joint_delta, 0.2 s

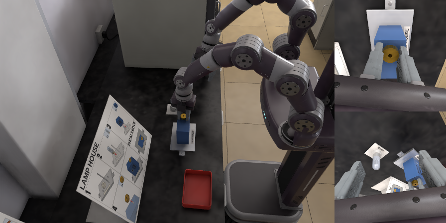R joints 6 -7 46 99 31 36 -86, 417 -160 185, 19 28 -94, -82 57 0, 94. L joints -18 31 24 81 0 44 97, 487 53 120, 0 0 -100, -98 19 0, 27. Torso joints 714. Base. Camera 438 856 1047, 10 -66 -74, -99 -10 -4

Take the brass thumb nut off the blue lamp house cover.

R500500500500501500499500 L500498500500500503800473 B500500500
